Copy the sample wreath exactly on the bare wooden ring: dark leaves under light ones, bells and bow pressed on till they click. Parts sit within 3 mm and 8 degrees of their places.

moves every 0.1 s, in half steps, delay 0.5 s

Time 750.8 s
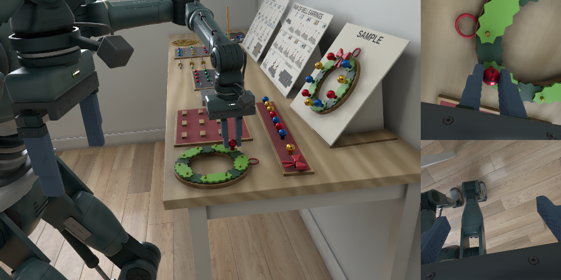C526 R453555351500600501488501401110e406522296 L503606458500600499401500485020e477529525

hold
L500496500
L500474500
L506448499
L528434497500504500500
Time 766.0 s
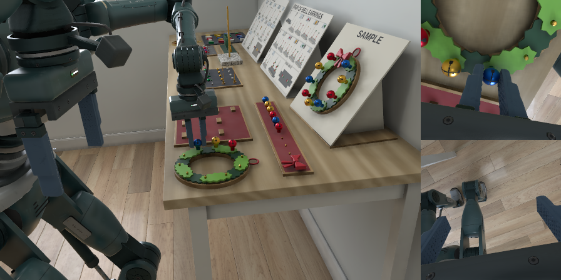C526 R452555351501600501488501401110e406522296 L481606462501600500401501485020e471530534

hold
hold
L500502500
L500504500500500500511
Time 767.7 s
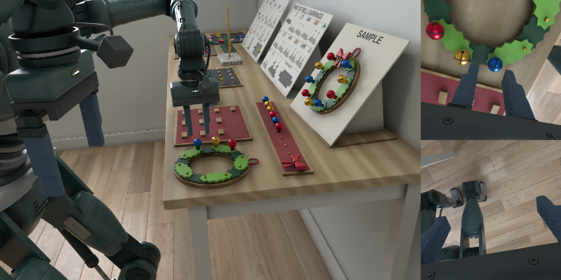C526 R453555351500600501488501401110e406521296 L485595464500600500401500487031e469523536

L595500541500504500500e512498484
L595502541500506500500
L594506543501506498500
L586516539501504498500
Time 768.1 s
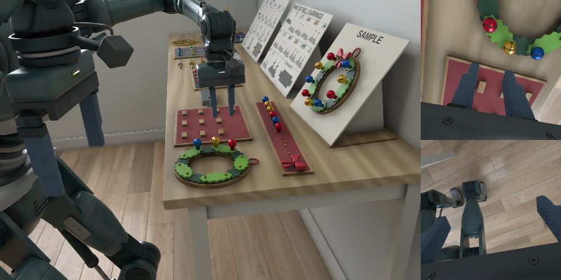C526 R453555351500600501488501401110e406521296 L501590471500600500401500489031e468522538

L575526533501504498500
L554536522
L535544514501502498500
L518540506
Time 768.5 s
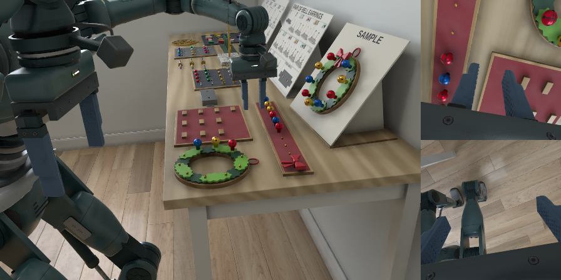C526 R453555351500600501488501401110e406522296 L521590480499600499400499493031e470523535

L508532503e507510491
Le504500495
L500506500
L498500499500502500500
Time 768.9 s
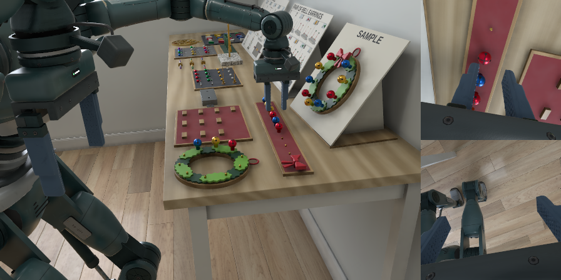C526 R453555351500600501488501401110e406522296 L536597487500600500400500496031e475528528

hold
L500500500500500500500
L500504500
L500520500
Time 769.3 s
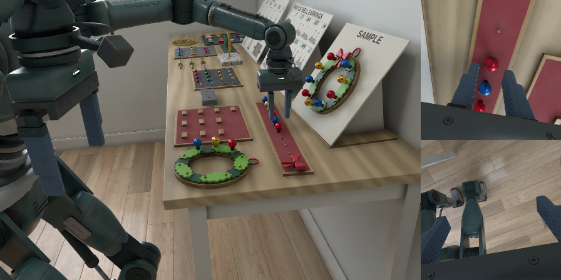C526 R453555351500600501488501401110e406521296 L537602487500600500400500496031e476529527

L500536500
L500540500
L500530500
L500516500
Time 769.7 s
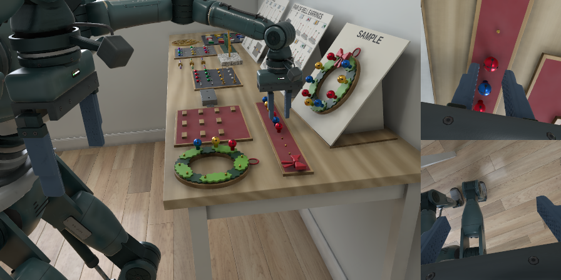C526 R453555351500600501488501401110e406521296 L537602487500600500400500497031e476529527

L500506500
L500502500
L500500500500500500480
L500500500
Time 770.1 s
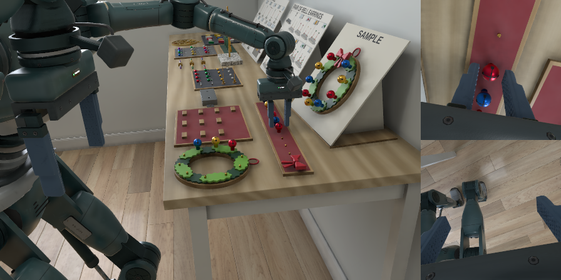C526 R453555351500600501488501401110e406521296 L536609487500600500400500497031e476533526

hold
hold
hold
hold
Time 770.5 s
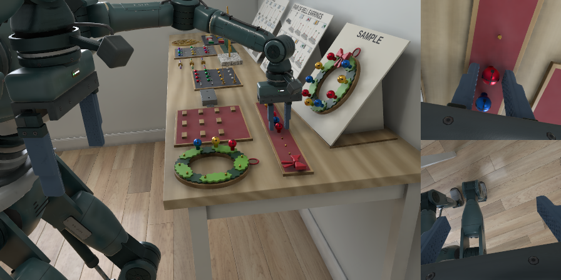C526 R453555351500600501488501401110e406521296 L536610487500600500400500497031e476533526

L498478499
L496452499
L485430493500498500500
L470424484500496500500e488462519
L447434471500496500500e480458525
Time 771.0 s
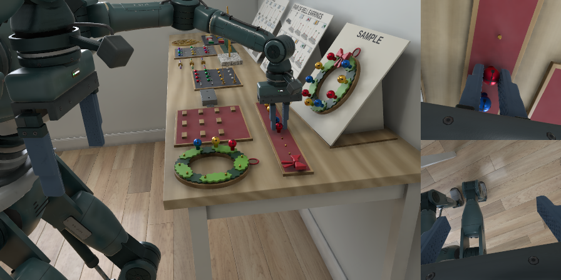C526 R453555351500600501488501401110e406521296 L536610487500600500400500497020e476533526

L426452462499496502500
L412474457499496502500
L407490453
L406498452500496500500
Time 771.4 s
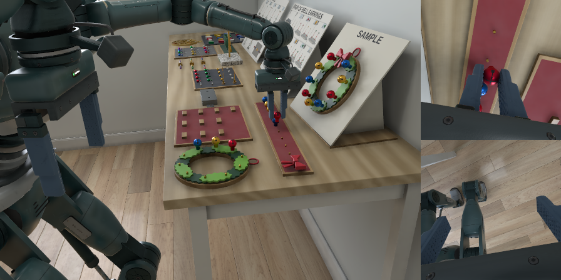C526 R453555351500600501488501401110e406521296 L533597485501600500400501495020e474527529

L406500452
L404502451499496502500e499494502
L406502452499496502500e505490491
L405504449499496502500
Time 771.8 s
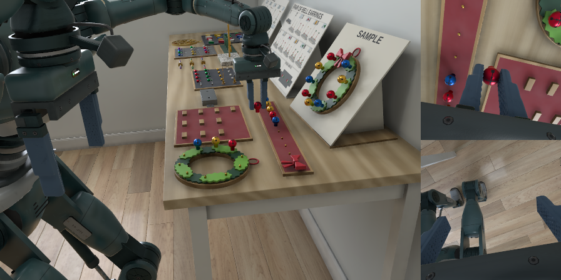C526 R453555351500600501488501401110e406522296 L519590478501600500400501493020e471523534

L407506450
L415512456499496502500
L426522462
L442534470
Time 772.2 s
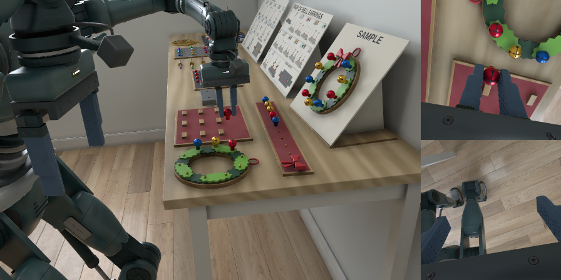C526 R453555351500600501488501401110e406521296 L496590466501600500401501490020e469521535

L460540479500498500500
L480536490
L494528495
L500518500
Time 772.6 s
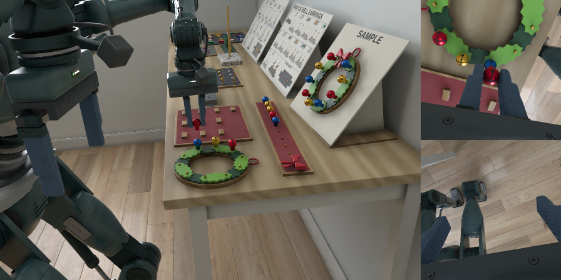C526 R453555351500600501488501401110e406522296 L480592458501600499401501487020e472521532

hold
L500500500
hold
L500500500
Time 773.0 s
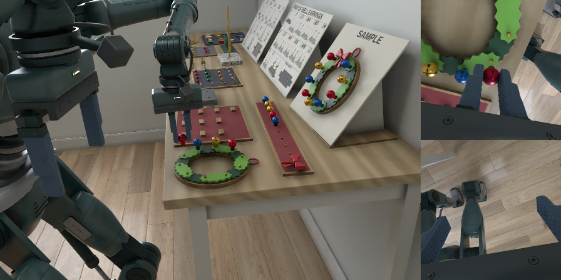C526 R453555351500600501488501401110e406522296 L473599454501600499401501486020e475525527

L502512501e501500498
L502524501e503506492
L500524500
L500518500
L500514500
L500514500
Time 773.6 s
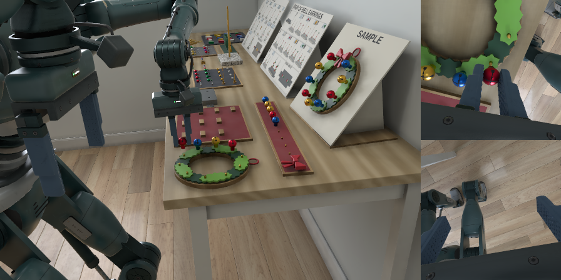C526 R453555351500600501488501401110e406522296 L473601454501600499401501486020e476527527

L500516500
L500522500
L500522500500500503500
L500520500
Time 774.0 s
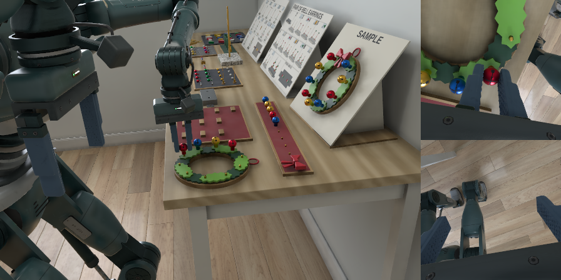C526 R453555351500600501488501401110e406521296 L473605455501600499401500486020e476528526

L500512500
L500504500
L500500500
L500496500
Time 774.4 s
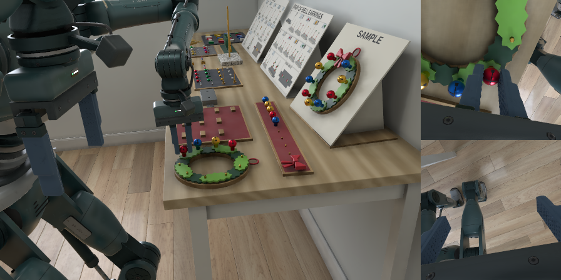C526 R452555351500600501488501401110e406521296 L473606455501600499401501486020e476529526

hold
hold
L500498500
hold
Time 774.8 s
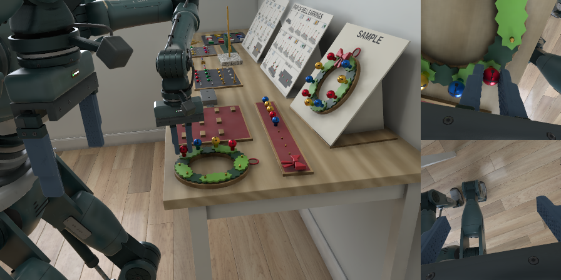C526 R453555351500600501488501401110e406521296 L473606455500600500401500486020e476529526

hold
L500502500
L500504500500500500511
hold
hold
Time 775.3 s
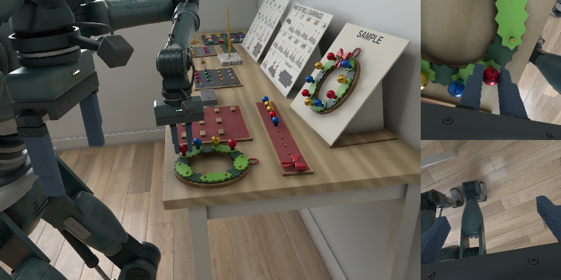C526 R453555351500600501488501401110e406521296 L473606455500600500401500486020e476529526

hold
L500496500
L500474500
L503450502
L518434519
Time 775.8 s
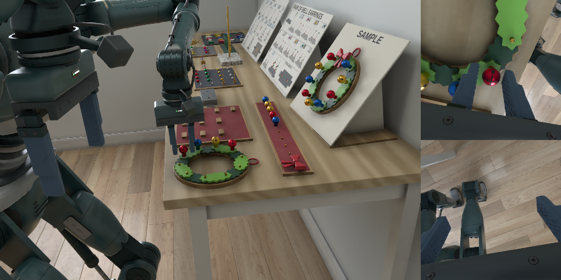C526 R453555351500600501488501401110e406521296 L473606455500600500401500486031e476529526

L534434537500502500500
L556450559
L567472573500504500500e453484554
L574488581
L577496580500504500500
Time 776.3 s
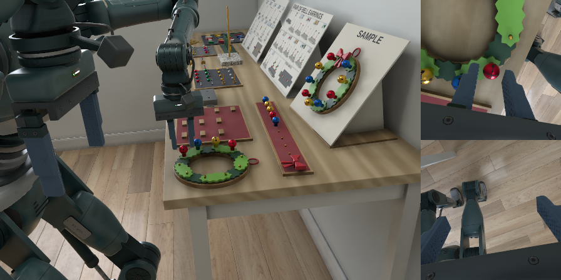C526 R453555351500600501488501401110e406521296 L473601455500600500401500486031e476526527

L578500582
L578500582503504500500
L577500580503504500500
L577500580500504500500
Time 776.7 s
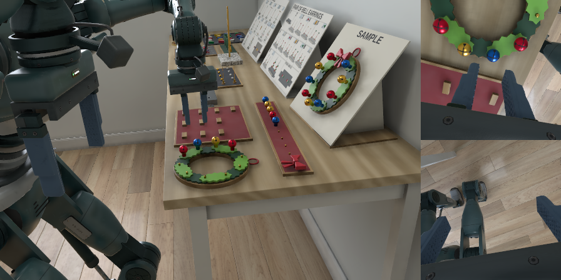C526 R453555351500600501488501401110e406521296 L484591466500600499401500488031e467521538

L577500580500504500500e492500507
L578500582e500500500
L577500580501504498500e508500493
L575504579e514502488
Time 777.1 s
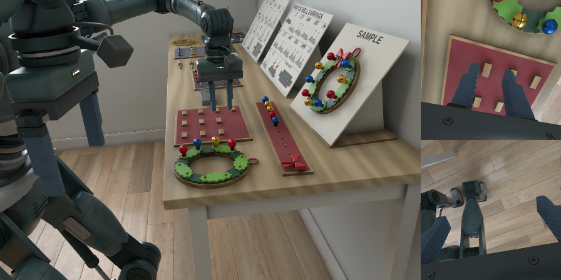C526 R453555351500600501488501401110e406522296 L500590483500600499400500490031e460523545

L572512574501504498500
L565524563
L549536548501502498500
L532544530501502498500
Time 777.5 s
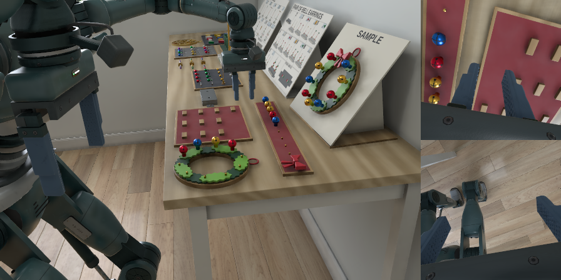C526 R453555351500600501488501401110e406521296 L516590500499600499400499493031e459524546

L517542514
L506532505
L500518500
hold
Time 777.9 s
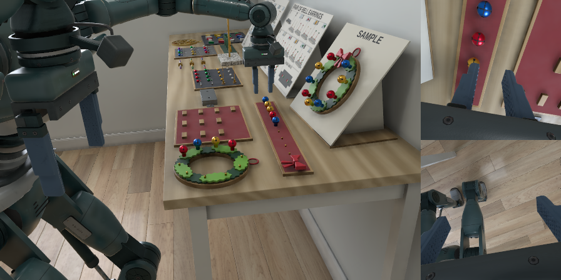C526 R453555351500600501488501401110e406521296 L531593516499600499400499495031e463525543

hold
hold
L503520500
L502538501
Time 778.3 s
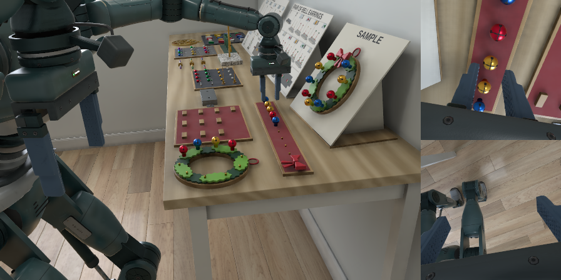C526 R453555351500600501488501401110e406521296 L535601520500600500400500496031e465529541

L500542500
L500530500
L500516500
L500506500
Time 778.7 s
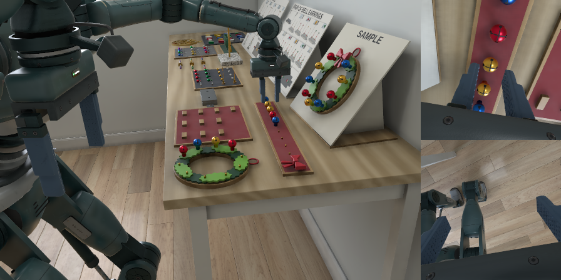C526 R453555351500600501488501401110e406521296 L535602520500600500400500496031e465529541

hold
L500500500500500500480
hold
hold
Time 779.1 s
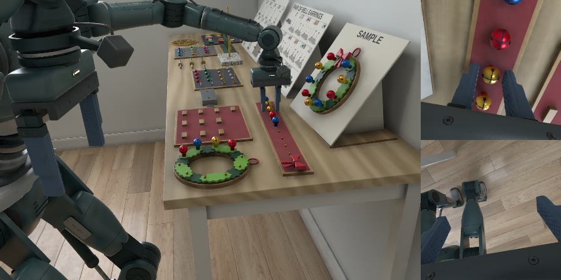C526 R453555351500600501488501401110e406521296 L535610520500600500400500496031e466533539

hold
hold
hold
L498476499e500484503
L497448495e495474506
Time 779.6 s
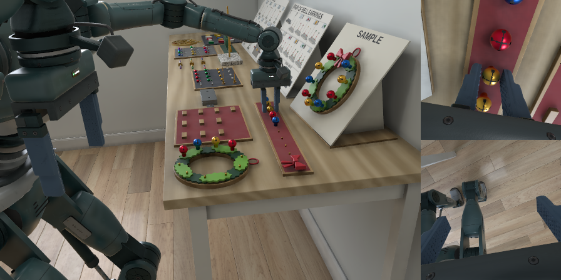C526 R453555351500600501488501401110e406521296 L535610520500600500400500496021e466533539

L487426485e486468515
L474422472500498500500e481464518
L457434448500496500500
L440454430
L432476419499498502500
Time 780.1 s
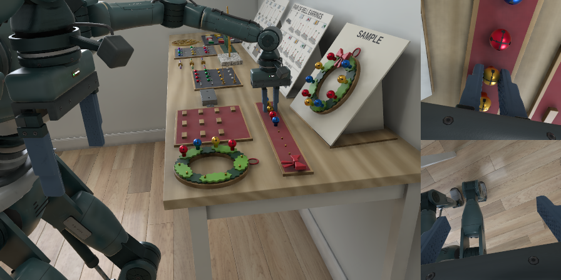C526 R453555351500600501488501401110e406522296 L535607520500600500400500496020e466530540

L430492415499496502500
L430500415
L428502413499496502500
L428502413e511490489
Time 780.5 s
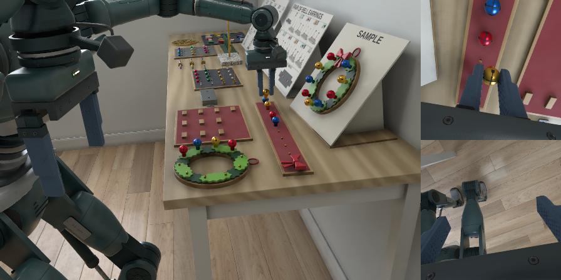C526 R453555351500600501488501401110e406522296 L530593514501600500400501495020e462525543

L428502413499498502500
L428500413499498502500
L428502413499496502500
L430502415
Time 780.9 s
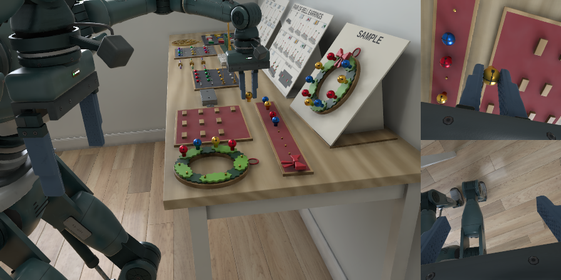C526 R453555351500600501488501401110e406522296 L515590496501600500400501493020e460524545

L428502413500498500500e541488451
L428502413500496500500
L430502415
L435510421499498502500
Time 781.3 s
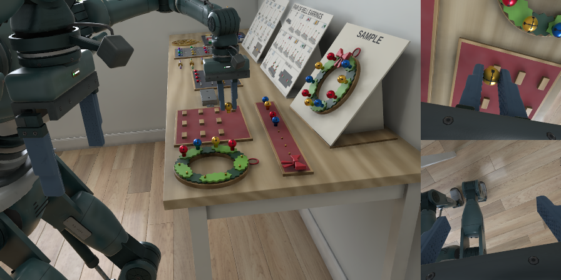C526 R453555351500600501488501401110e406522296 L498590476500600500400500490020e465522541

L440520430499498502500
L453532446
L468540463497498500500
L485538481
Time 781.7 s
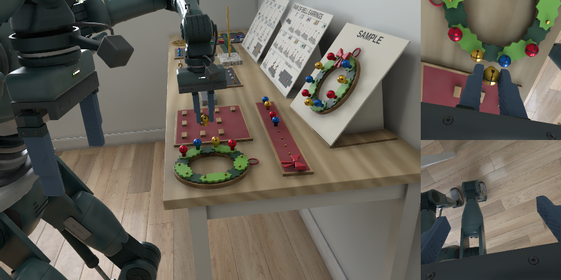C526 R453555351500600501488501401110e406521296 L485590460500600500401500488020e472520532

L495532494e505512487
L498518499
L500506500
hold
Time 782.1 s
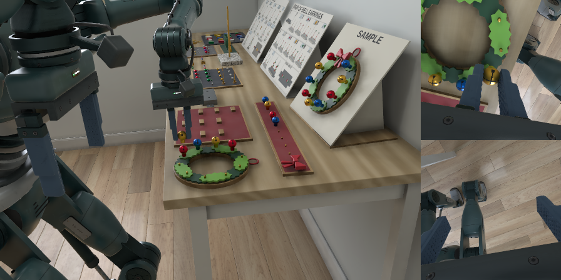C526 R453555351500600501488501401110e406522296 L473594446500600500401500487020e480522518

hold
hold
L500512500
L500524500
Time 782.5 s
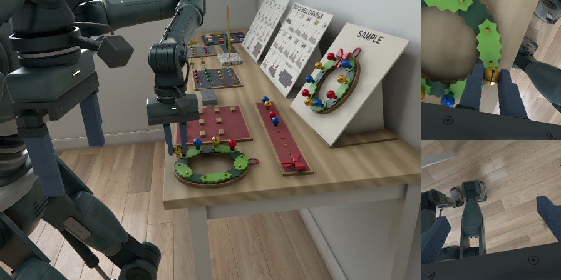C526 R453555351500600501488501401110e406522296 L471601443499600499401499486020e482525515

L500524500
L500518500
L499514502501500498500
L500514500
L500516500
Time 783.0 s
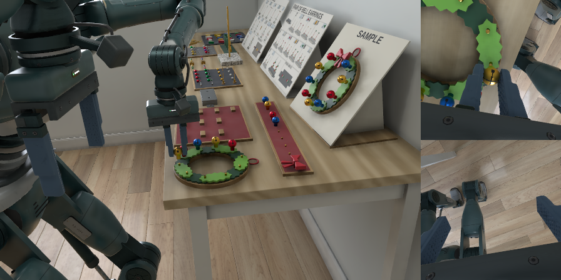C526 R453555351500600501488501401110e406522296 L471602443499600499401499486020e482526515

L500520500
L500522500
L500520500
L500512500
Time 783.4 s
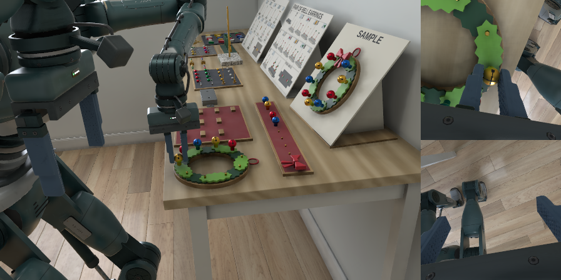C526 R453555351500600501488501401110e406522296 L471606443500600499401500486020e482528514

L500504500
L500500500
L500496500
hold
L500496500
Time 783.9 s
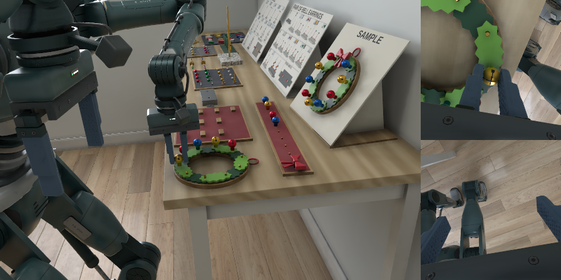C526 R452555351500600501488501401110e406522296 L471606443501600499401501486020e482529514

hold
hold
L500500500
L500504500500500500511
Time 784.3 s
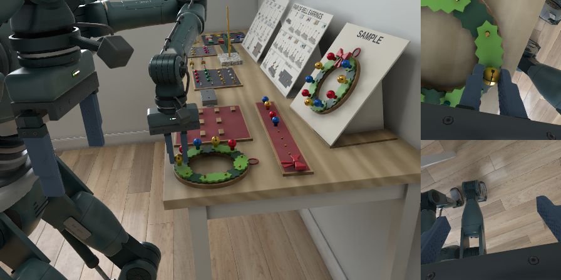C526 R453555351500600501488501401110e406522296 L471606443500600499401500486020e482529514

hold
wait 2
L500496500
L500476500
L503452502
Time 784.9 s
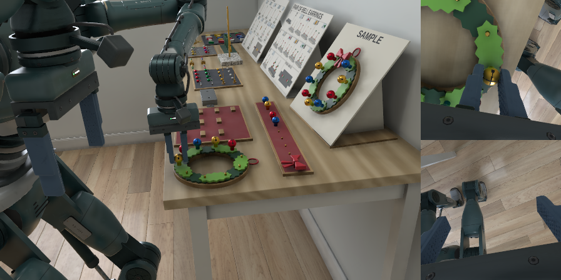C526 R453555351500600501488501401110e406522296 L471606443500600499401499486020e482529514

L516436515
L535434530500502500500
L557450547500504500500e470468555
L572470561
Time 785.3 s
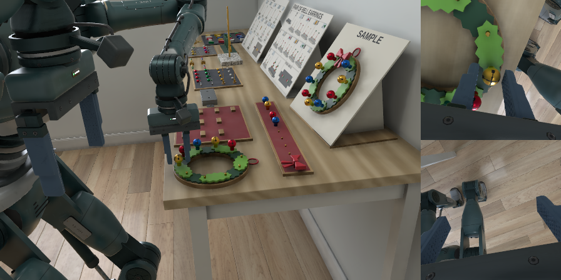C526 R453555351500600501488501401110e406522296 L471606443500600499401499486031e482529514

L580486567502504501500
L581494568
L583500570500504500500
L583500570
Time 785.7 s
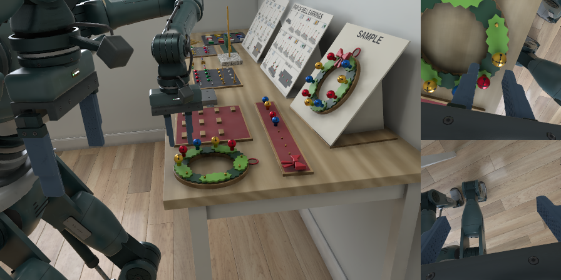C526 R453555351500600501488501401110e406522296 L474594446500600499401500486031e479522520

L583500570501504498500e483500522
L583500570
L581500568501504498500
L581500568
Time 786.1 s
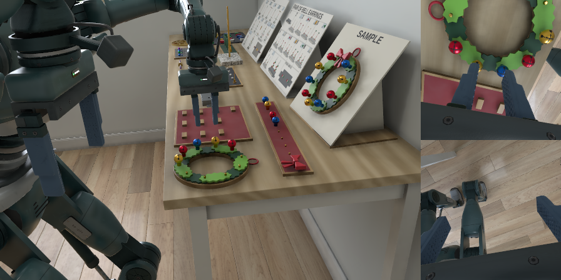C526 R453555351500600501488501401110e406522296 L490590460499600499401499489031e472521531

L581500568501504498500
L581506568
L574516561500504500500
L566524552e519512479
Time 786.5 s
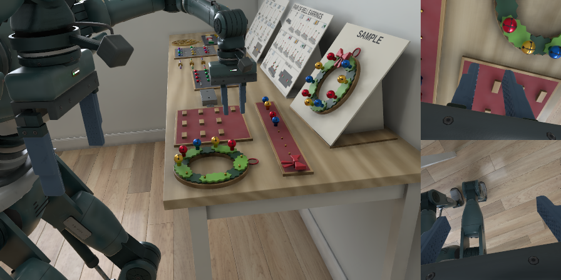C526 R453555351500600501488501401110e406521296 L508590474500600499400500492031e468522537

L547536537501502498500e514510483
L530542523
L514540511501502498500
L506530505
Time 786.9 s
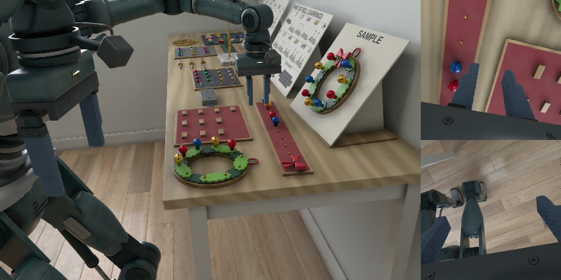C526 R453555351500600501488501401110e406521296 L525591489500600500400500494031e468524537

L502518501
hold
hold
hold
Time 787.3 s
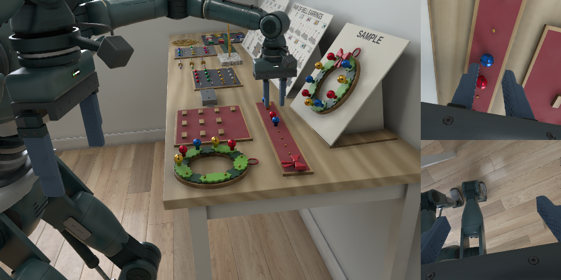C526 R453555351500600501488501401110e406522296 L535598497500600500400500496031e472527533

L501518498
L501536498
L500540500
L500530500
